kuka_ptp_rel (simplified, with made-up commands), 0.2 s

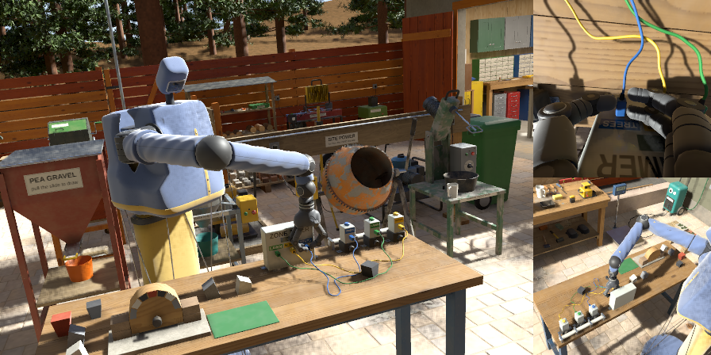R joints 94 10 -109 98 -70 4 -61, 677 116 75, -6 3 -100, -51 -86 1, 15, tips 0 -20 159, 15 17 160, -15 18 160. Torso joints 801. Base. Camera 1750 -1280 852, -65 72 -25, 75 65 -9

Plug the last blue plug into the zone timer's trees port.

PTP_REL {A1 1.29, A2 1.32, A3 0.34, A4 1.86, A5 0.60, A6 -1.57, A7 0.66}
GRIP(25.1)
SET_thumb({thumb_x 0.0, thumb_y -2.8, thumb_z 0.0})
SET_index({index_x 0.0, index_y 1.8, index_z -0.3})
SET_middle({middle_x 0.0, middle_y 2.9, middle_z 0.0})
SET_torso({t1 1.0})
